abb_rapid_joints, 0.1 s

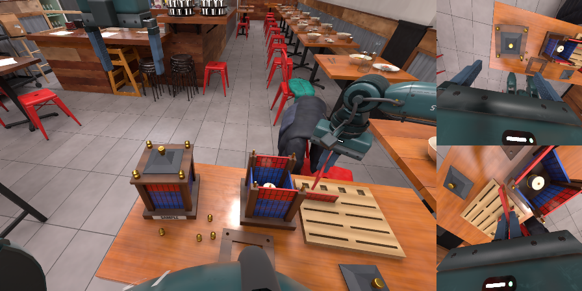R joints 105 43 -110 98 -80 80 79, 480 -210 275, -1 0 -100, 46 89 0, 5. L joints 138 40 -120 81 124 -99 34, 476 263 510, 0 0 -100, 0 -100 0, 110. Torso joints 464. Base. Camera 112 14 639, 74 13 -66, 17 -99 0
T_ROB_R: MoveAbsJ [105.3,43.3,-110.2,97.6,-79.9,79.6,78.9], vmax, fine, tool0;
T_ROB_R: g_MoveTo 4.9;
T_ROB_L: MoveAbsJ [138.1,39.9,-120.2,81.0,124.0,-99.5,34.2], vmax, fine, tool0;
T_ROB_L: g_MoveTo 110.0;
Set_torso [464.3];
Set_base [0.0,0.0,0.0];

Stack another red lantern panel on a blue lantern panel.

T_ROB_R: MoveAbsJ [106.0,40.5,-110.1,94.9,-78.7,79.6,69.8], vmax, fine, tool0;
T_ROB_R: g_MoveTo 0.0;
T_ROB_L: MoveAbsJ [138.1,40.0,-120.2,81.1,124.0,-99.4,34.3], vmax, fine, tool0;
Set_base [-0.1,-0.1,0.0];
